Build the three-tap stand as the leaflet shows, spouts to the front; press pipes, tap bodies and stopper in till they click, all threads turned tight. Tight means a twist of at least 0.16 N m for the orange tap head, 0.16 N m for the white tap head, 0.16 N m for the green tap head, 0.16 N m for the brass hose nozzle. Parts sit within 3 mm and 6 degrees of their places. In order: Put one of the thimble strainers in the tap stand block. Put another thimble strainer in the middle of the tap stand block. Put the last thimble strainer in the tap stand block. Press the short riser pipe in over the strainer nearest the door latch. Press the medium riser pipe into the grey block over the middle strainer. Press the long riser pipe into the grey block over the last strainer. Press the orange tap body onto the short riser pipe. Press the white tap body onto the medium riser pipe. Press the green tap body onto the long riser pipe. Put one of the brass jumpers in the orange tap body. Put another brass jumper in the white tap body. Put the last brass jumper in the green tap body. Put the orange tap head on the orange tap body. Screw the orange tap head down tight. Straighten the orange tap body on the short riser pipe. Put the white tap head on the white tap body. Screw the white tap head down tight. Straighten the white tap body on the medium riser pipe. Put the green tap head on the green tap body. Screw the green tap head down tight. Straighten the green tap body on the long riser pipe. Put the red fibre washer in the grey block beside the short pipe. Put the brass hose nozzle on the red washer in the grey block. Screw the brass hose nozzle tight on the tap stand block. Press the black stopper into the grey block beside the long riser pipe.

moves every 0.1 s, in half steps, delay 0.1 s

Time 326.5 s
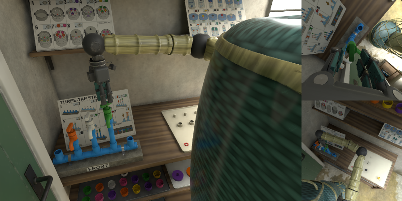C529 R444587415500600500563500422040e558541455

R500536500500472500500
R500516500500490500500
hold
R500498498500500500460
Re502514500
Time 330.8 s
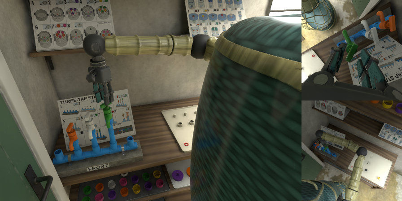C529 R445587415500600500411500545040e558542455

R498502502500400500500e500500500
R500502500500400500500e500502500
R502500498500400500500e500504500
R502498500500400500500e500502500
R500500500500400500500e500500500
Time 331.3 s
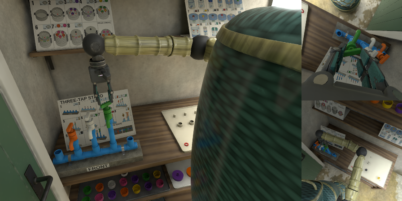C529 R444587415500600500415500447040e558543455

R500500500500402500500e500500500
R500500498500402500500e500502500
R500500500500400500500e500502500
R500500500500400500500e500500500
R500500500500400502500e500500500
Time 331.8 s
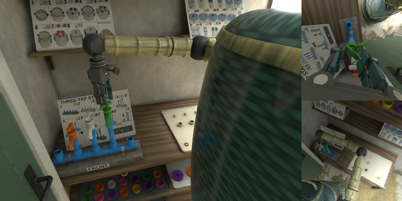C529 R445587415500600500494500400040e558544455

R500500498500400502500e500502500
R500500500500400500500e500504500
R500512500500418500500
R498534500500446500500e500518500
R500538498500472500500e502522502
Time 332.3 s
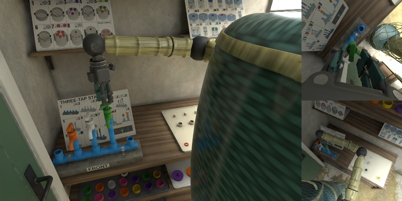C529 R444588415500600500567500426040e558544455

R500516500500490500500
hold
R500500498500500500460
hold
hold
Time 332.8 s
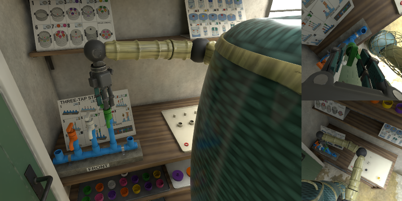C529 R444593415500600500576500435040e558547455

hold
hold
hold
hold
R500506500
R500512500
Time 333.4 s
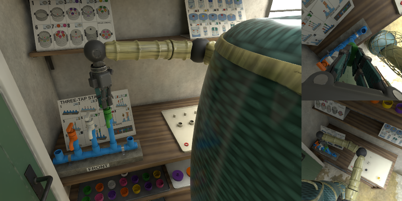C529 R444593415500600500576500435014e558547455

R500514500500528500500
R500516500500570500500
R500516500500596500500
R500516500500604500500
R500516502500606500500
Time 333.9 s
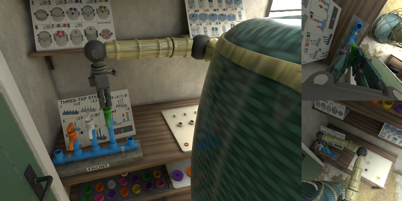C529 R444593415500600500533500406014e558543455

R500514502500606500500
R500514502500604498500
R500514500500604498500
R500514500500606500500
R502514500500606500500
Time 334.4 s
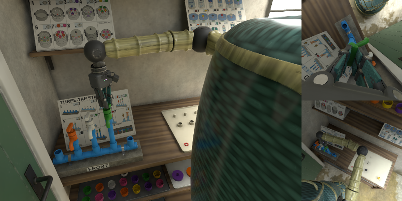C529 R444593415500600500440500420014e558534454

R502514502498604500500
R500514502498604498500
R500514500498606498500e496582508
R500514498500606498500
R500514502498610500500
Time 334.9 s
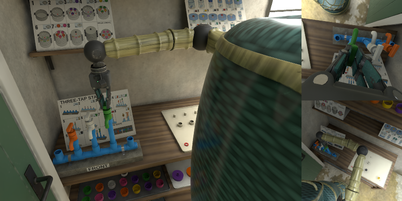C529 R444593415500600501400500504014e559532454

R500514502498606500500
R500510498500578500500e496596504
R500504498500536500518
R500504504
R500504502
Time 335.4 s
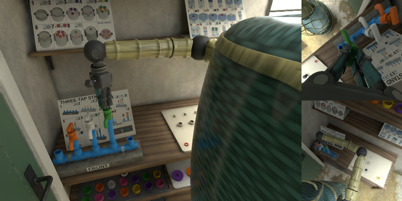C529 R444594415500600501424499565030e558545455

hold
hold
hold
hold
hold
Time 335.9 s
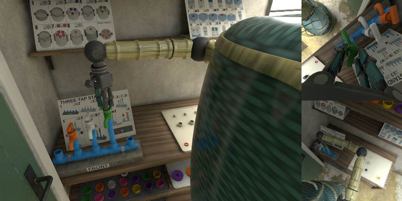C529 R444594415500600500424500565032e558545455

hold
hold
hold
hold
hold
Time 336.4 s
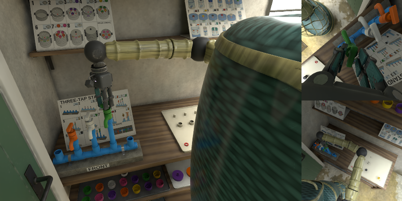C529 R444594415500600500424500565032e558545455

R500476500500488498508e496508500
R500456500500472498500
R498468500500444500500e502468500
R500488498500416500500e502474500
R500500498500402500500e500496500
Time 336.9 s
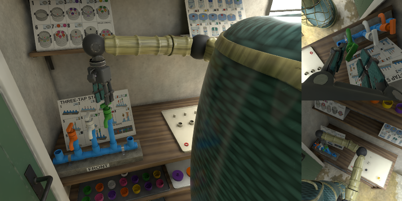C529 R444588415500600500407500538040e558542455

R500500500498400500500e500502500
R500500500500400500500e500500500
R500500500500400500500e500502500
R500498500500400500500e500502500
R500500500500400500500e500504500
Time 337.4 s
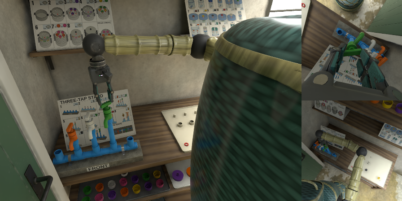C529 R444587415500600500421500439040e558542455

R500500500500400500500e500502500
R500500500500400500500e500502500
R500500498500400500500e500502500
R500500498500402500500e500502500
R500500500500402500500e500502500
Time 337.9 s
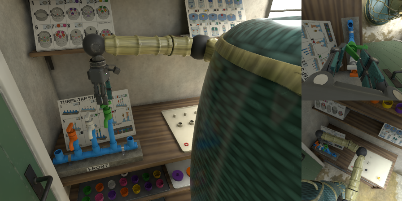C529 R444587415500600500494500400040e558543455

R500500500500400500500e500502500
R500500500500400500500e500500500
R500514500500418500500
R500536498500446500500e500524502
R500534500500472500500e502524502
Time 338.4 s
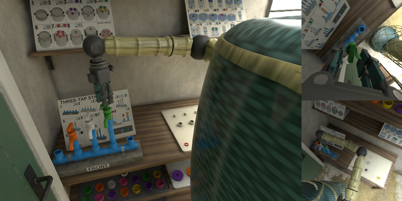C529 R444590415500600500570500429040e558543455

R500518500e500510500
Re500502500
R500498498500500502460
hold
R500500500500500500500
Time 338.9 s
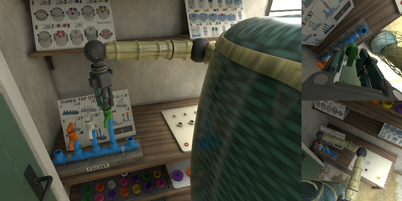C529 R444593415500600500576500435015e558546455

hold
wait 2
R500502500
R500506502
R500514500
R500516500500528500500e500508500
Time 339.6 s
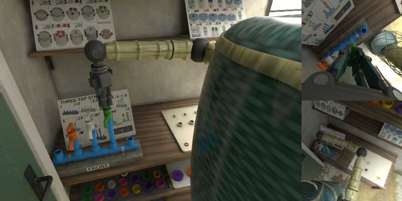C529 R444593415500600500576500435014e558546455

R500516500500570498500e500510500
R500516502500596498500
R500514502500602498500
R500514500500604498500
R500514500500606498500
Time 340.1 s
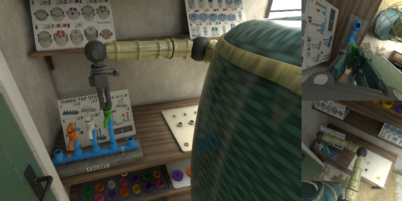C529 R444594415500600500524500403014e558544455

R500514500500606498500
R500514500500604498500
R500514500500604498500
R500514500498604500500
R500514500498606500500e496590504
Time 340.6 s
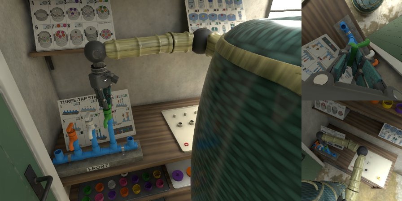C529 R444594415500600501425500433014e559533454

R500512500498606498500
R500512502498610498500
R500512500498608500500
R500512496500604500500
R500512500498604500500
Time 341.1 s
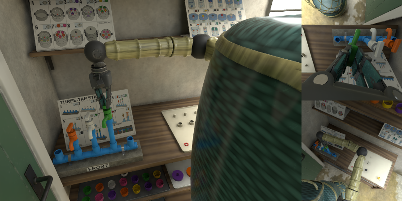C529 R445594415500600500401500516014e558541455

R498508502498578500500
R498504500498536500518
R498500498
hold
hold
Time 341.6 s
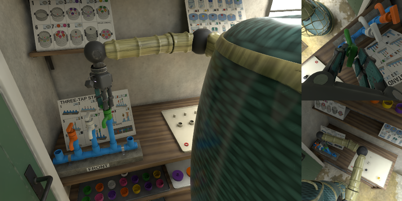C529 R444594415500600500424500565033e558536455

hold
hold
R500496500500498500508
R500476500500488500500
R500458500500474500500e500480498
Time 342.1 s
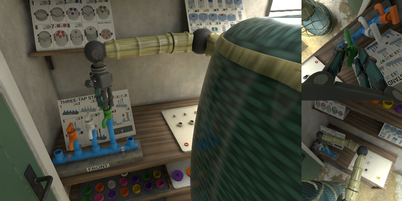C529 R444593415500600500423500563040e559535455

R500468498500444500500e496494498
R502492498500414500500e498506500
R500502500500402500500e498508500
R500500500500400500500e498510500
R500500498500400500500e498510500
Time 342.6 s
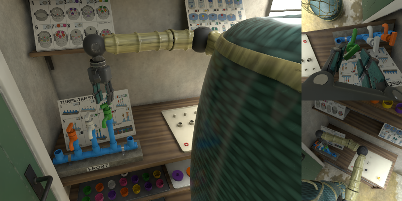C529 R444588415500600500401500510040e559534455

R500500498500400500500e498508500
R500500500500402500500e498508500
R500502502502402500500e498508500
R500502500502400500500e498510500
R500500498500400500500e498510500
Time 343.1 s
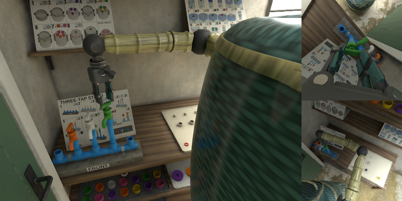C529 R444588415500600500441500420040e558538455

R500500498500400500500e500504500
R500500500500400500500e500502500
R500498500500400500500e500504500
R500498500500400500500e498508500
R500500500500402500500e498510500
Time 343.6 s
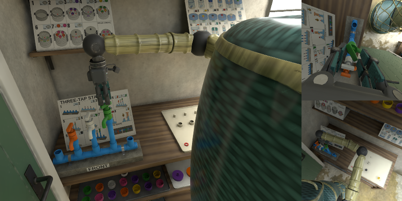C529 R444588415500600500522500402040e558539455

R500514500500418500500
R500536500500446500500e504518502
R500536500500472500500e504520502
R500518500500490500500e498516500
Re500502500
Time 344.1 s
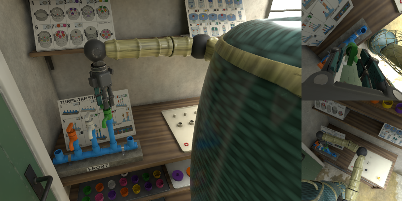C529 R444593415500600500575500434040e558543455

R500500498500500500460
hold
R500498500
hold
hold
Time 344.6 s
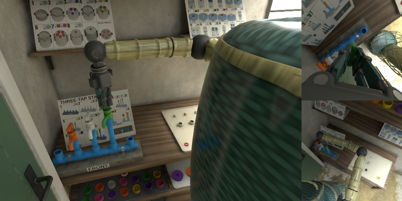C529 R444594415500600500576500435014e558543455

hold
R500502500
R500506500
R500512500
R500516500500528500500e498512500
R500516500500570500500e498512500
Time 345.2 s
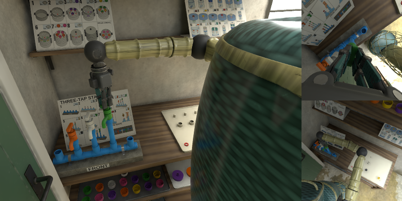C529 R444594415500600500571500429014e558543455

R500516500500596500500e500504500
R500516500500604500500e500504500
R500516500500604500500e500506500
R500516502500604500500e498508500
R500514500500606500500e498510500
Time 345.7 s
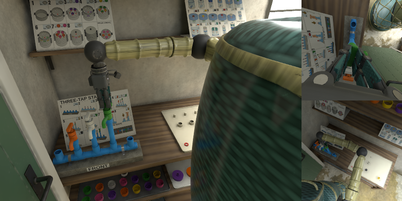C529 R445594415500600501494501400014e558542455

R500514500500606500500e500502500
R500514500500604500500e500504500
R500514502498604500500e498508500
R498514502498606500500e500502500
R500514500500606500500e500502500
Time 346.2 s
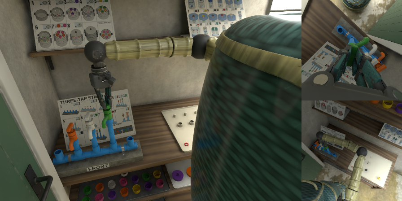C529 R444594415500600500414500449014e558542455

R500514500500606500500e500504500
R498514500500604500500e504504502
R500514500500604500500e498508500
R500514500500604500500e500502500
R500510500500578500500e500504500
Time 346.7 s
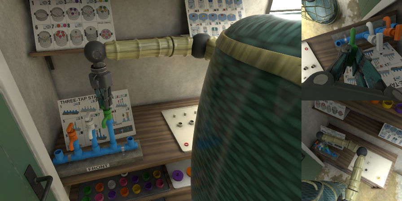C529 R445594415500600500414500552014e558541455

R500504500500536500518e500500500
R498502500
R500500500500502500500
hold
hold
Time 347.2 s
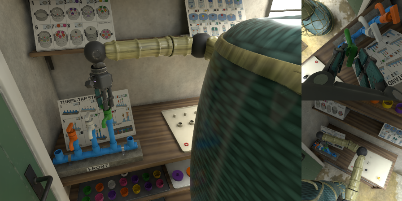C529 R445594415500600500424500565032e558541455

hold
hold
hold
R500478498500488500508
R500458498498472500500e498480498
R498466500500442500500e496492498
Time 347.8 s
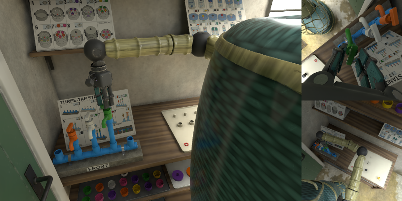C529 R444589415500600500418500557040e558538455

R500490500500416500500e500502500
R500500500500404500500e498508500
R500500500500400500500e498508500
R500500498500400500500e500502500
R500502498500400500500e500506500
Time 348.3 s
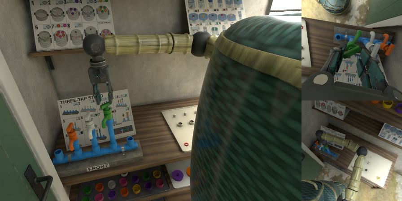C529 R444588415500600500404500473040e558539455

R500500500500400500500e500504500
R500500502500400500500e500502500
R500500500500400500500e500504500
R500500498500400500500e500504500
R500500498502400500500e500504500
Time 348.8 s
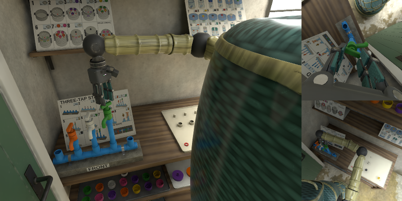C529 R444588415500600500457500410040e558540455

R500500500502400500500e498508500
R500500500500402500500e500504500
R500500500500402500500e500500500
R500500500500400500500e500504500
R500512500500418500500
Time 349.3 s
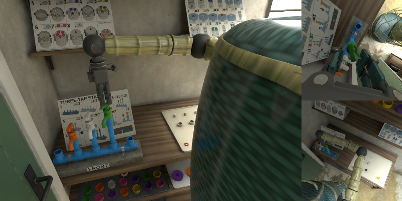C529 R444588415500600500548500412040e558542455

R500536498500446500500
R500536500500472500500
R500518500500490500500
Re498514502
R500498498500500500460
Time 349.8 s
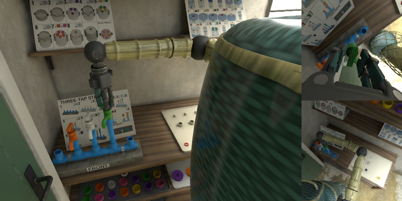C529 R444594415500600500576500435040e558545455

R500500500
hold
hold
hold
hold
R500502500
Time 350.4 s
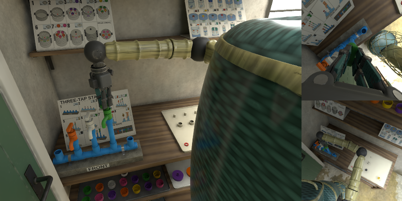C529 R444594415500600500576500435014e558545455

R500512500
R500526500
R500532500500528500500
R500534500500570500500
R498534502498594498500
R498534502498602498500e498542502
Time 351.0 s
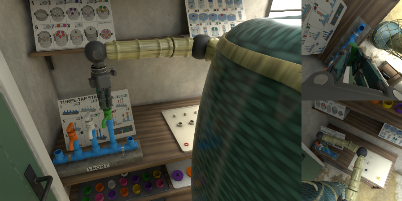C529 R444594415500600501542501409014e558541455

R500534500498604500500e502552502
R500534500500604500500e500532500
R500534500498606498500e500520500
R498534500498606498500e500518500
R500534502498604498500e500522500
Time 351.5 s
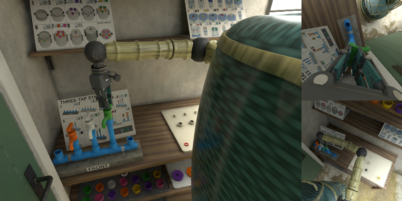C529 R444594415500600501457500410014e558546455

R500534500498604500500e500522500
R500532500500604500500e500520500
R498532500500604498500e500514500
R498532500498604498500e502518500
R500532502498604500500e502520500
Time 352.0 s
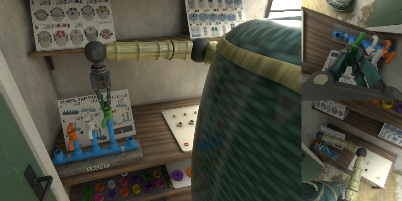C529 R444594415500600501401500485014e558547455

R500532500498600500500e502518500
R500532500498566498500e500518500
R498532500498526498500
hold
hold
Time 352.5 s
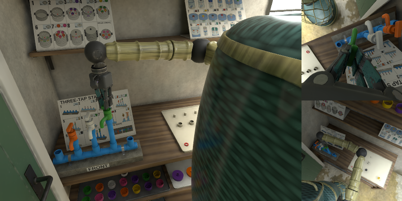C529 R445594415500600500409500541014e558547455

hold
R500516498
R498504500498502500540
R498500500498502500540
R500498500500502500540
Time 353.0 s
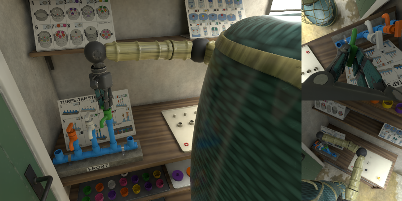C529 R444594415500600500409500541028e558546455

R502496498500502500520
hold
hold
R500504500e500508500
R500518500
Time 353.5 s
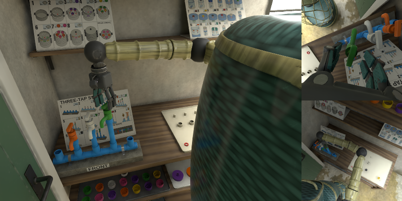C529 R444594415500600500409500542060e558546455

R500536500
R500548500e502528500
R500552500e502534500
R500548500e498528498
R500534500e498522498
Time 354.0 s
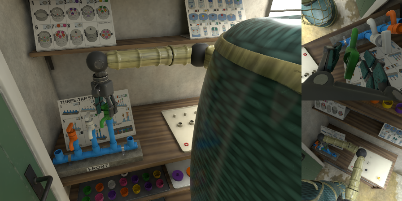C529 R444606415500600500409500542060e558553455

R500518498e502512500
hold
hold
R500500500500500500460
R500500500500500500460
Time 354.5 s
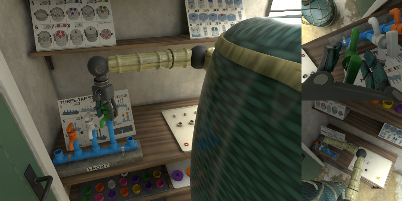C529 R444608415500600500409500542060e559555455

R500500500500500500460
R500500500500500500463
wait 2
R500496500
R500492500500494500500
R500492498500470500500e500496500
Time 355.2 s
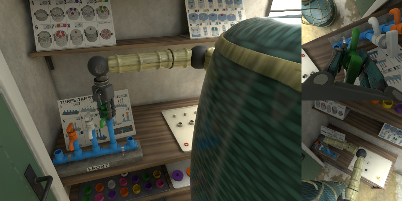C529 R444608415500600500409500542033e559555455

R500494498500444500500e500496500
R500498500500434500500
R500500500500436500500e498492500
R500504500500460500500
R500506500
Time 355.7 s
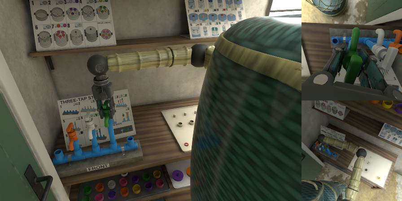C529 R444607415500600500400500497033e559553455

R500504500
hold
hold
hold
R500510500
R500518500e502514500
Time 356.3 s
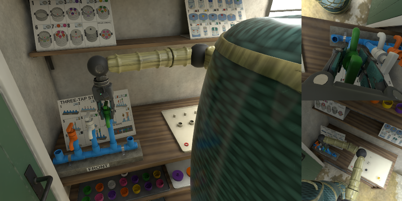C529 R444608415500600500400500491033e558553455

R500522500e498520498
R500524500
hold
hold
R500518500
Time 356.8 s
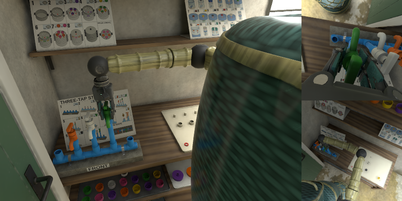C529 R444608415500600500400500491033e558554455

R500512500
R500510500
hold
hold
R500510500500500500519
hold
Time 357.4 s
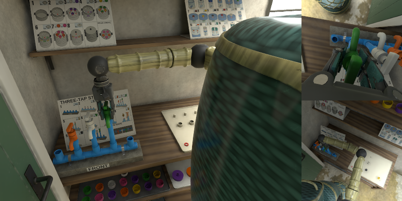C529 R444608415500600500400500491033e558554455

hold
hold
hold
hold
hold
